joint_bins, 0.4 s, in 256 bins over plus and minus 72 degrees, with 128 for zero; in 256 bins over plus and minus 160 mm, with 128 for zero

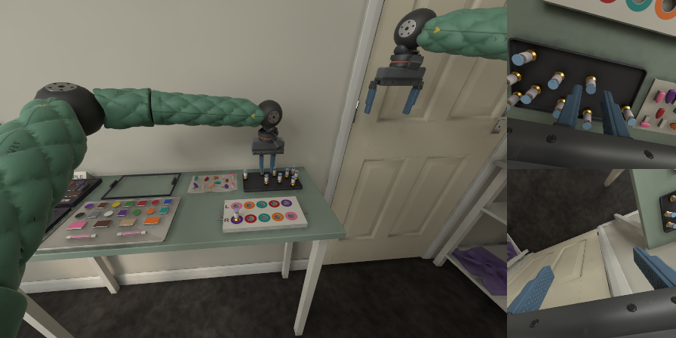R joints 129 50 -113 89 -66 99 -145, 801 -383 297, 0 0 -100, 0 100 0, 110. L joints 108 26 -103 97 -75 83 -103, 780 -4 75, 0 0 -100, -15 99 0, 27. Torso joints 448. Camera 153 3 433, 87 6 -49, 7 -100 0

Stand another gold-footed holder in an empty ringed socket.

128 128 128 128 128 128 128 255 128 128 128 128 128 128 128 62 128
